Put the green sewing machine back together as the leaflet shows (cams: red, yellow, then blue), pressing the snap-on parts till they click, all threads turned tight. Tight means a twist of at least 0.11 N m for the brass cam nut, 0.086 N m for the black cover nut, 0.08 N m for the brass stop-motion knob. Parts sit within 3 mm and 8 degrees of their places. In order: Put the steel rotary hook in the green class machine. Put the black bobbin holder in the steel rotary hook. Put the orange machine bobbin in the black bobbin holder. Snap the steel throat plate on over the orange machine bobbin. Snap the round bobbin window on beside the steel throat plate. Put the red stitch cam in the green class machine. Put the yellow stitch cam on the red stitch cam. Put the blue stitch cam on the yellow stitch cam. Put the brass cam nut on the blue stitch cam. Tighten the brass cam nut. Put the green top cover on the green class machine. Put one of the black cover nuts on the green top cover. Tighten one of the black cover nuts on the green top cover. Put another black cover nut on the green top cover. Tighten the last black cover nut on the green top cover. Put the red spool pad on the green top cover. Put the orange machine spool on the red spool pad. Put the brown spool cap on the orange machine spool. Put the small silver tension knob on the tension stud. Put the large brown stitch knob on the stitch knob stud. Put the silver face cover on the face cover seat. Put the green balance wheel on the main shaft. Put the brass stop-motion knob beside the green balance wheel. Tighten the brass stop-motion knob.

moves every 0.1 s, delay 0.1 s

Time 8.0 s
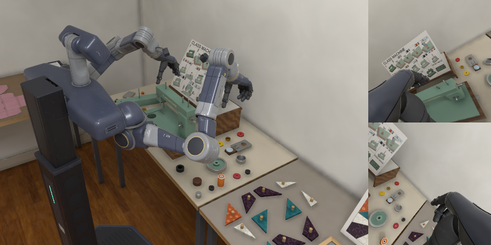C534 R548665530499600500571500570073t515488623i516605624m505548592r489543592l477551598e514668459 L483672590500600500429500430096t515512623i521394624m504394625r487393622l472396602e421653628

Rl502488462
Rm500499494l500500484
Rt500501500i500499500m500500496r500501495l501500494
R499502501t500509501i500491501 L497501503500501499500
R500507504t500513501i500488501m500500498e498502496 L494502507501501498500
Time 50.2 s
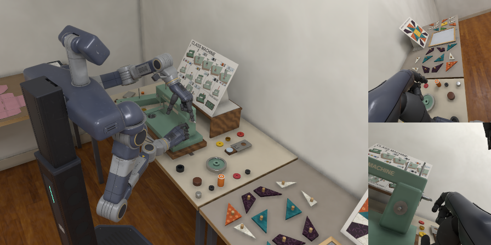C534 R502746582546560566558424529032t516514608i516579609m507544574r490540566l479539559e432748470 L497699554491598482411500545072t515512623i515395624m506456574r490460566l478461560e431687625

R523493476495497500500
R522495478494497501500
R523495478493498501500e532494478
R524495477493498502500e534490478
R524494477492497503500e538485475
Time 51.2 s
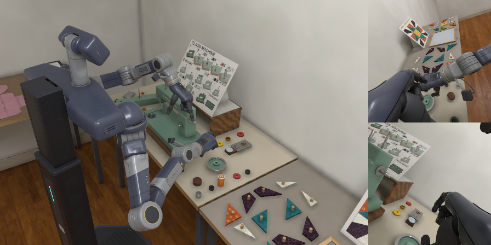C534 R533741552528584547558446561032t516514608i516579609m507544574r490540566l479539559e477719438 L497699554491598482411500545072t515512623i515395624m506456574r490460566l478461560e431687625

R532501487486496510500e539469503
R531505493486496510500e533493516
R529507497486496511500e532503523
R526507498487496511500e531503525
R520506495488497510500e525503523
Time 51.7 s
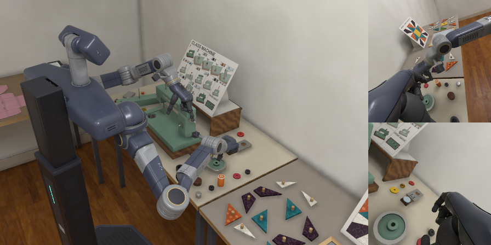C534 R549744546509596526561474575032t516514608i516579609m507544574r490540566l479539559e493711443 L497699554491598482411500545072t515512623i515395624m506456574r490460566l478461560e431687625

R514503492490498508500e518502518
R508500492493498505500e511501512
R504499494496499503500e506501507
R501499497498500501500e503501504
hold
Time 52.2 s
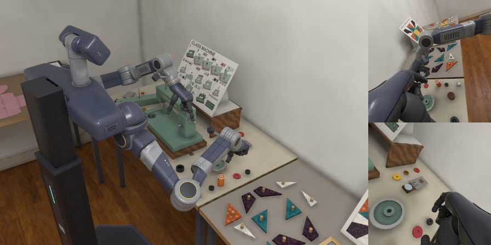C534 R556746542494599511559495581032t516514608i516579609m507544574r490540566l479539559e502712452 L497699554491598482411500545072t515512623i515395624m506456574r490460566l478461560e431687625

hold
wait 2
R498499500
R497499501
hold
hold
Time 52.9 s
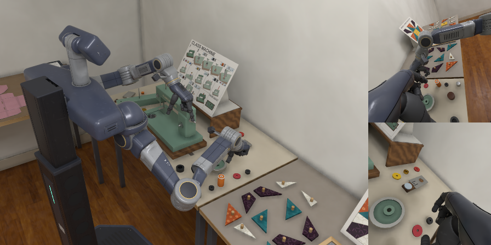C534 R556746542495599510559495580032t516514608i516579609m507544574r490540566l479539559e502712452 L497699554491598482411500545072t515512623i515395624m506456574r490460566l478461560e431687625

hold
hold
R498496500e501496501 L498496500e501499498
R498489500e501489501 L498489500e501492498
R499481500e501482501 L498481500e501483499
R499476500e501479501 L498477500e501478499
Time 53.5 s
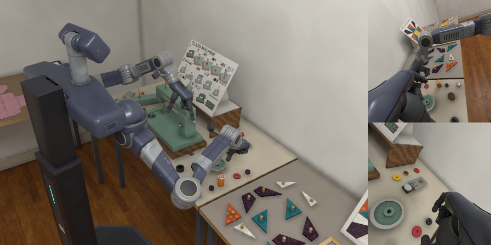C534 R556742542494599510559495580032t516514608i516579609m507544574r490540566l479539559e502710452 L497696554491598482411500545072t515512623i515395624m506456574r490460566l478461560e431685625

R498477500e501479501 L499477500e501478499
R498482500e500482501 L499482500e500482500
R499490500e500489501 L498491500e500490500
L498498500
hold
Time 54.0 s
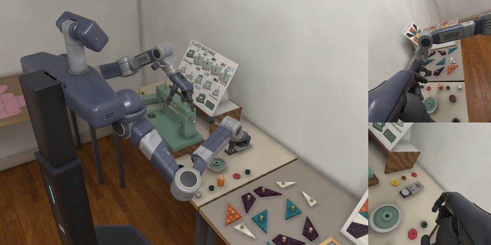C534 R556734542495599510559495580032t516514608i516579609m507544574r490540566l479539559e502700452 L497687554491598482411500545072t515512623i515395624m506456574r490460566l478461560e431675625

hold
hold
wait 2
B500506495
B500518485
B501533473
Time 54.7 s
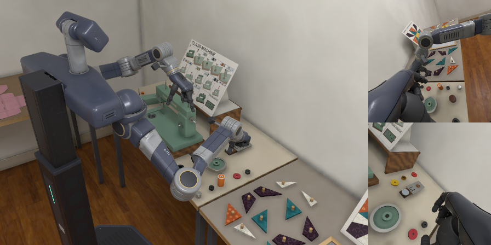C534 R556734542494599510560495580032t516514608i516579609m507544574r490540566l479539559e501700452 L497687554491598482411500545072t515512623i515395624m506456574r490460566l478461560e431675625

B502545464
B503553458
B503554457
B503549461
B502538469
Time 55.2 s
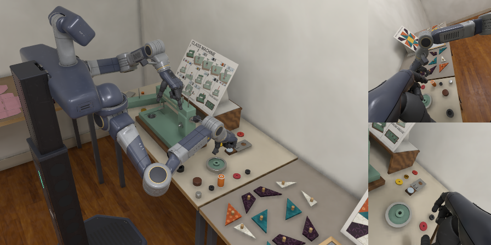C534 R540733540496599510570495571032t516514608i516579609m507544574r490540566l479539559e475700458 L483687560489598483418500557072t515512623i515395624m506456574r490460566l478461560e429676639

B501524479
hold
hold
hold
hold
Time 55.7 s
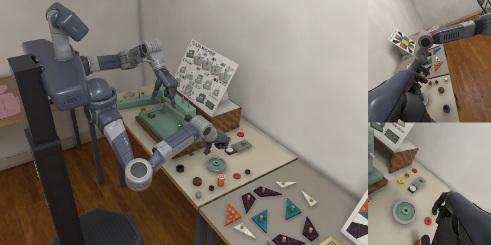C534 R534734539497599511575495566032t516514608i516579609m507544574r490540566l479539559e463700461 L479687563487598484422500562072t515512623i515395624m506456574r490460566l478461560e430675645

hold
hold
hold
hold
hold
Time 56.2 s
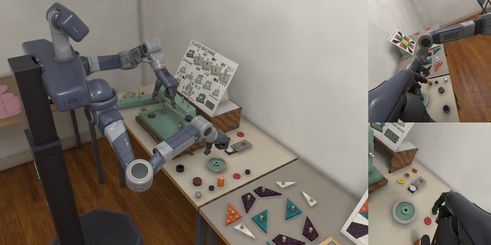C534 R534734539497599511574495567032t516514608i516579609m507544574r490540566l479539559e463700461 L479687563487598484422500562072t515512623i515395624m506456574r490460566l478461560e430675645

hold
hold
hold
hold
hold
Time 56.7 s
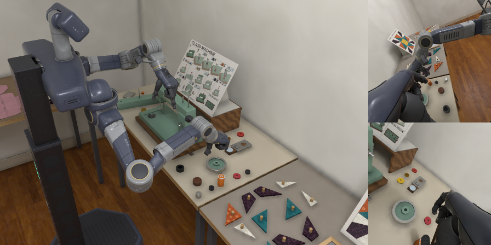C534 R534734538497599511574495567032t516514608i516579609m507544574r490540566l479539559e463700461 L479687562487598484422500562072t515512623i515395624m506456574r490460566l478461560e430675645

hold
hold
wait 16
L499505500499499499500t500498501i500506502
L500513500499497499500t500490501i500516500
L502523501498494498500t500488501i500516498
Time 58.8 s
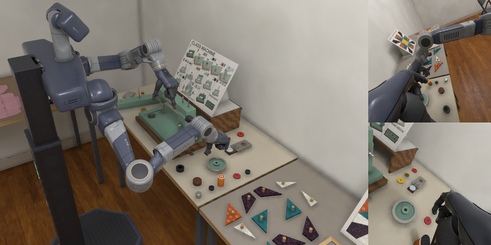C534 R534734538497599511574495567032t516514608i516579609m507544574r490540566l479539559e463700461 L479689562488598483421501561069t515511623i515398625m506456574r490460566l478461560e429678646

L504533501497492498500t500487501i500512495
L506542501496490498500i501511484
L507547501496489497500i500504493e487529506
L509549500497488498500t500499497i500503492
L510549499498487499500t500495493i500502495
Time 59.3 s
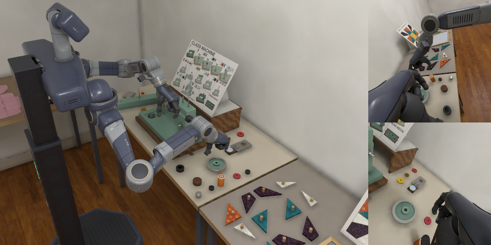C534 R534734538497599511574495567032t516514608i516579609m507544574r490540566l479539559e463700461 L483708562494597477413507548043t515496625i516419613m506456574r490460566l478461560e424690649

L510549497498487500500t500490486
L510548496499486500500t501488490i500503500l501500499
L510548495500486501500t501485499i502511497m500500497r500499498l501500498e496522487
L509549493501486501500t500501499i500500499m500501500r500499500l500500499e499519483
L509549492502485502500t500500496i500499500m500501500e501518479
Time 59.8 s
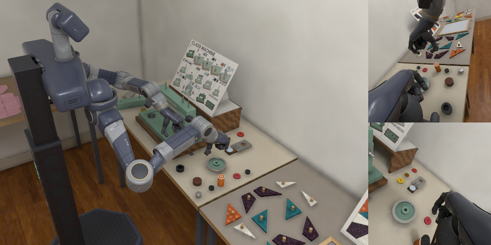C534 R534734538497599511574495567032t516514608i516579609m507544574r490540566l479539559e463700461 L490735560500596473403507525028t516483614i516424609m506456574r490460566l479461559e420705644

L509547491502485503500t500505493i499493501m500500501r500500501l500500501e503517475
L508542491503487503500t500502495e505513475
L507536492503489502500t500501497e506509476
L505525495503491501500
L502515497502494501500
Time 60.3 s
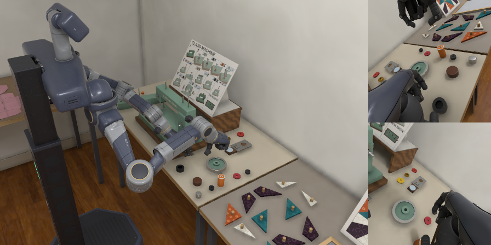C534 R534734538497599511575495567032t516514608i516579609m507544574r490540566l479539559e463700461 L496761555501598478400501498031t516485608i516421608m506457574r490459566l479461560e422713630

L501506499
hold
hold
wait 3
L498499501
hold
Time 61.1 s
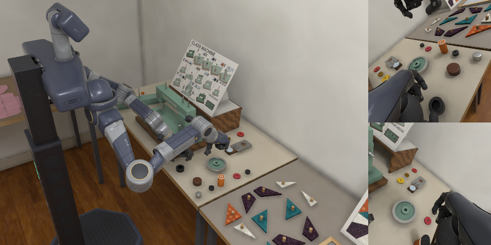C534 R534734538497599511574495567032t516514608i516579609m507544574r490540566l479539559e463700461 L496764555501598479400500494031t516485608i516421608m506457574r490459566l479461560e422714628

hold
hold
L499504500
L499509500
L499514499
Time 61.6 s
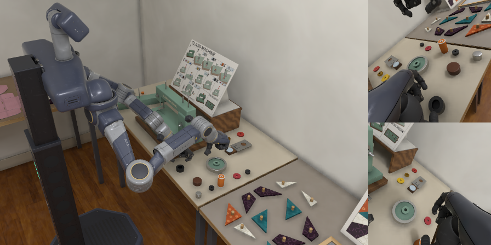C534 R534734538497599511574495567032t516514608i516579609m507544574r490540566l479539559e463700461 L496765555501598480400500494031t516485608i516421608m506457574r490459566l479461560e422714628

L499518499
L499517499
L499514499
L499509500
L499504501
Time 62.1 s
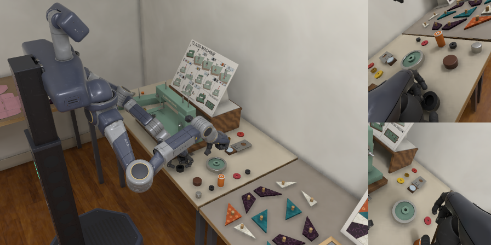C534 R534734538497599511574495567032t516514608i516579609m507544574r490540566l479539559e463700461 L496774554501598479400500494031t516485608i516421608m506457574r490459566l479461560e420717626

L499501500
L499500500
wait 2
Lt500499500i500501500
Lt499498500i500503499m500500499r500500499l500500499
L499499500t500498499m500500501r500501500l501500500
Lt499500500i500501500l501500500
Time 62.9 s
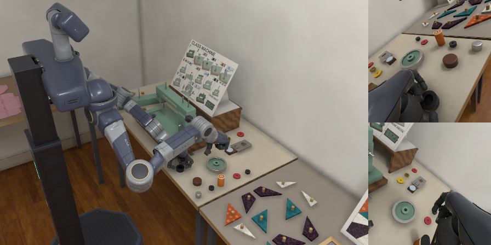C534 R534734538497599511574495567032t516514608i516579609m507544574r490540566l479539559e463700461 L497775554501598479400500494029t516484608i516423608m506456573r490459566l479461559e420717626

Lt500497499i500503499m500500499r500500499l500500499
Lt500498499i500501500m500499500r500499500l499500500
Lt501496498i501503499m500500499l500500499
Lt501497499i500503500m500500501r500500501l500500501
Lt501496500i501505500
Li500504501
Lt500501500i500500501
Lt500500499i500502499m500500499r500500499l501500499
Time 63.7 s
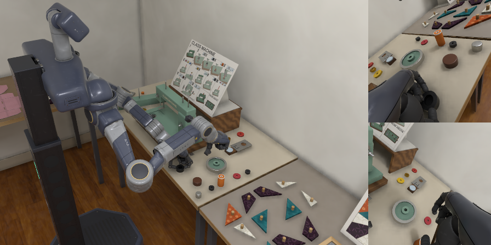C534 R534734538497599511574495567032t516514608i516579609m507544574r490540566l479539559e463700461 L497775554501598479400500494021t517478607i517428608m506456574r490460566l478461560e420717626

Lt500498499i501504498m500500497r500500497l501500497
hold
Lt500495500i501505499m500500497r500500497l501500497
Lm500500497r500500497l501499497
Lm500500497
Lt500495499m500500497r500500497l500500498
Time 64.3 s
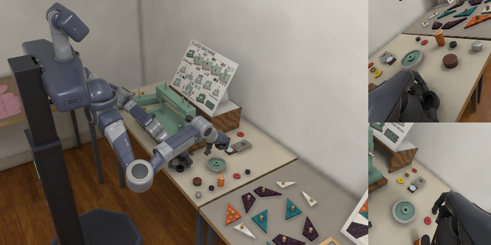C534 R534734538497599511574495567032t516514608i516579609m507544574r490540566l479539559e463700461 L497775554501598479400500494021t516478606i517429608m506456570r490460562l479461555e420717626

Lm500500497r500500497l500500498
L499499500
L499498500m500500497r499499497l500499498
L499494500e503496501
L499490501m500500497e504494503
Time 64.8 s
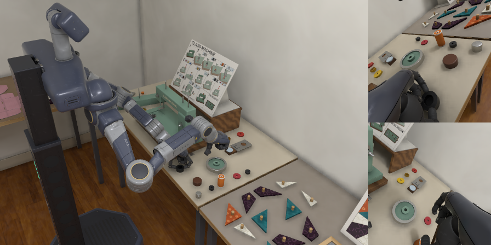C534 R534734538497599511574495567032t516514608i516579609m507544574r490540566l479539559e463700461 L497775554501598479400500494020t516478607i517429608m506456566r490460558l479460553e420717626

L499484503500498499500m500499498r500499499l500499499
L498478507501496497500
L495474513501494495500
L491472521501492493500r500498499
L487474530501490492500e485505521
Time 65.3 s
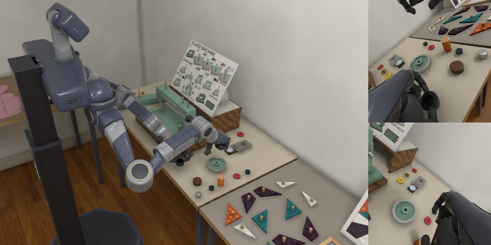C534 R534734538497599511574495567032t516514608i516579609m507544574r490540566l479539559e463700461 L496765557507598481401505489021t516478607i517429608m506455563r490458556l478459551e420716629

L483478537501488492500e479507523
L480484541501487493500e473511523
L478490543500488494500e467513522
L477494544499488495500e463514520
L477496545498487496500e461513518
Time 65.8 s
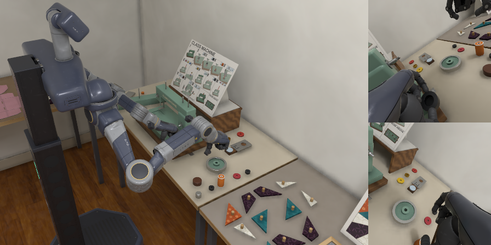C534 R534734538497599511574495567032t516514608i516579609m507544574r490540566l479539559e463700461 L488754578524596485407519468021t516478607i517429608m506455563r490457556l478459551e406721642

L476499545498487498500e460511515
L476501545498487499500e460509513
L477501545498487500500e461506511
L477502545497487501500e463503510
L477503544497486502500e466501509
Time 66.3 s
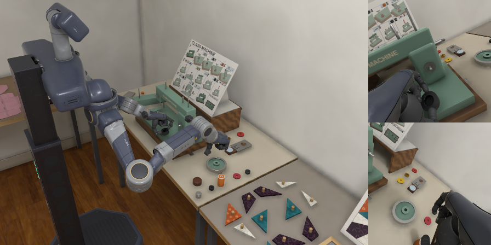C534 R534734538497599511574495567032t516514608i516579609m507544574r490540566l479539559e463700461 L476753603532594488419521445021t516478607i517429608m506455563r490457556l478459551e384727650

L477504544497486503500e469499508
L478504545497486504500e472497507
L479504545497486505500e475496506
L479505545497486507500e480495505
L480505545497486508500e485495505
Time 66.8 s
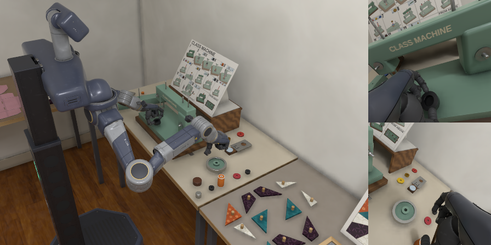C534 R534734538497599511574495567032t516514608i516579609m507544574r490540566l479539559e463700461 L463756630529595490438511423021t516478607i517429608m506455563r490457556l478459551e364726655

L483505543497488508500
L487504538498490507500
L490503529498492505500
L493502520499495503500t501495498l500499500
L497501511500498502500
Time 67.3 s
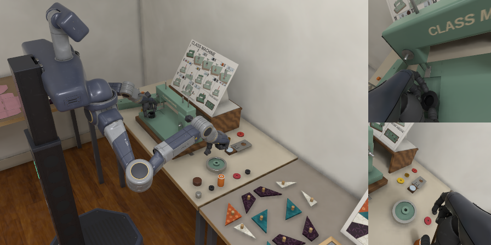C534 R534734539497599511574495567032t516514608i516579609m507544574r490540566l479539559e463700461 L455758650519598490453500412021t516478607i517429608m506455563r490457556l478459551e359724656

L499500504
hold
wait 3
L499500499
hold
hold
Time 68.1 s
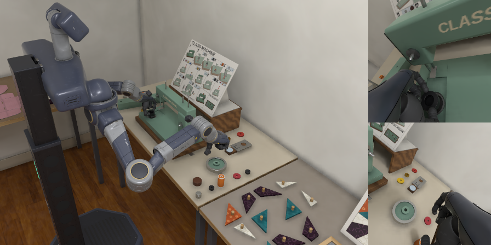C534 R534734538497599511574495567032t516514608i516579609m507544574r490540566l479539559e463700461 L455759652518598491454500411021t517478607i517429608m506455563r490457556l478458551e359724656

hold
L499501500
L500503500500499499500
L500506501e499500500
L500507501
L499507501
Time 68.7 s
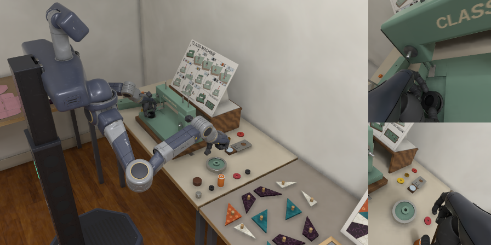C534 R534734538497599511574495567032t516514608i516579609m507544574r490540566l479539559e463700461 L455761652519598491455500411021t517478607i517429608m506455563r490457556l478458551e359724656

L499507500
L499504500
L498502500
hold
hold
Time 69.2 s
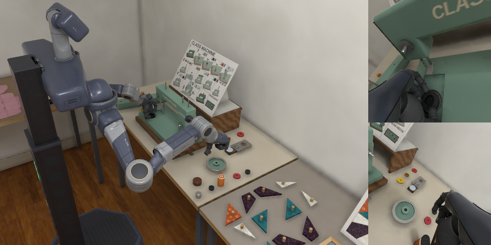C534 R534734538497599511574495567032t516514608i516579609m507544574r490540566l479539559e463700461 L455763652519598491455500411021t518478607i517429608m506455563r490457556l478458551e358725655

L499500500
hold
hold
L499498500
L499497500
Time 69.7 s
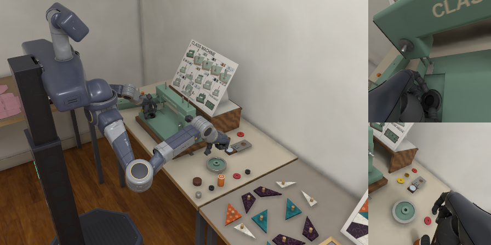C534 R534734538497599511574495567032t516514608i516579609m507544574r490540566l479539559e463700461 L455763652519598491455500411021t517478607i517429608m506455563r490457556l478458551e358725655

L499496500
L499495500
L499496500
L499497500
hold
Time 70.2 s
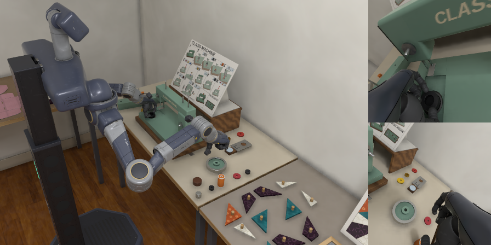C534 R534734538497599511574495567032t516514608i516579609m507544574r490540566l479539559e463700461 L455761652519598491455500411021t517478607i517429608m506455563r490457556l478458551e359724656

hold
hold
L499500500498501501500
L499500500496501502500
L499501501495500503500
L499502501494499503500
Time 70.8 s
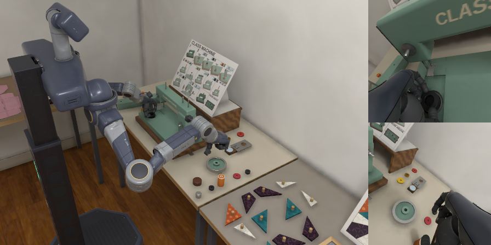C534 R534734538497599511574495567032t516514608i516579609m507544574r490540566l479539559e463700461 L455761652517598488454497411021t517478607i517429608m506455563r490457556l478458551e359724656

L499503501496500502500
L499503501498500501500
L499502500
L499502500
hold
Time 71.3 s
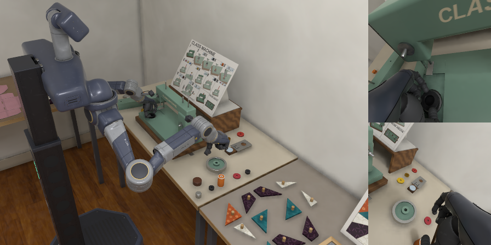C534 R534734538497599511574495567032t516514608i516579609m507544574r490540566l479539559e463700461 L455763652514597482455490411021t518478607i517429608m506455563r490457556l478458551e360724656

hold
hold
L498499501
L498498501
L498496500
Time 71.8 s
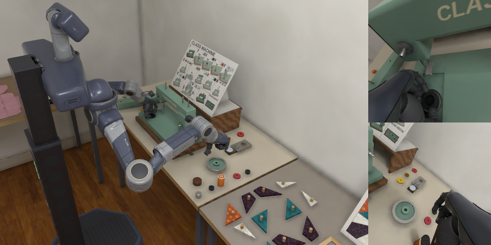C534 R534734538497599511574495567032t516514608i516579609m507544574r490540566l479539559e463700461 L455763652514597482455490411021t518478607i517429608m506455563r490457556l478458551e360724656

L498495500
L499496500
L499497500
Le502496504
hold
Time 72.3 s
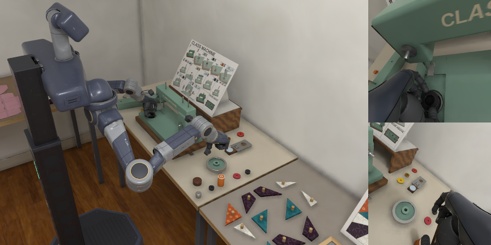C534 R534734539497599511574495567032t516514608i516579609m507544574r490540566l479539559e463700461 L455761652514597482455490411021t517478606i517429608m506455563r490457556l478458551e360723657

hold
hold
L499500500499500500500
L499500500498500499500
L499501500498500499500
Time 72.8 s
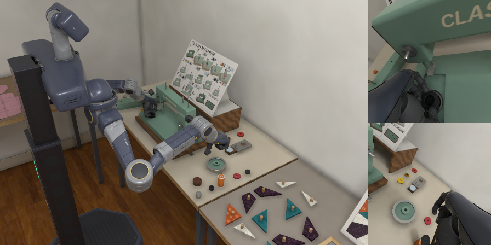C534 R534734538497599511574495567032t516514608i516579609m507544574r490540566l479539559e463700461 L455762652514597481455489411021t517478606i517429608m506455563r490457556l478458551e360723658

L499502500498500499500
L499502500
L499501500
hold
hold
hold
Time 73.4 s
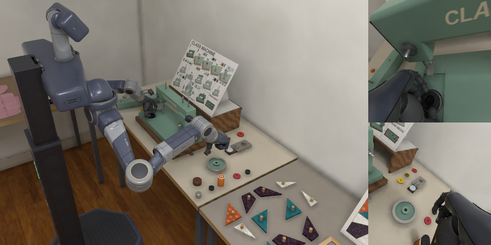C534 R534734538497599511574495567032t516514608i516579609m507544574r490540566l479539559e463700461 L455762652515596478455487412021t517478607i517429608m506455563r490457556l478458551e359724657

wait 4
L499500501
hold
L498500501
hold
L498500500t498496498
